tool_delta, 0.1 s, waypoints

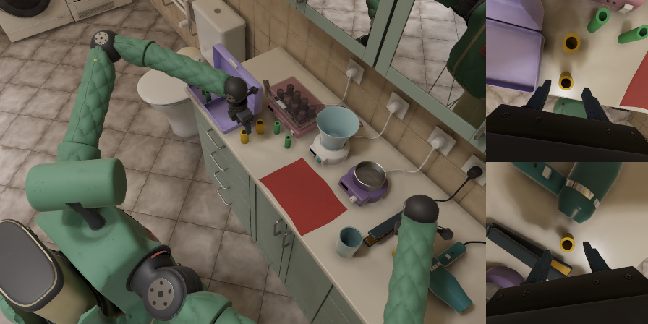R 472 1074 441, 13 99 -3, -23 0 -97, 60. L -32 1072 939, 11 99 7, 53 0 -85, 60. Base. Camera 1990, -3 81 58, 100 3 0

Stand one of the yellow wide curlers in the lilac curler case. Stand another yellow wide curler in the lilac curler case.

R498499500 L500499500500500500500 B500500500
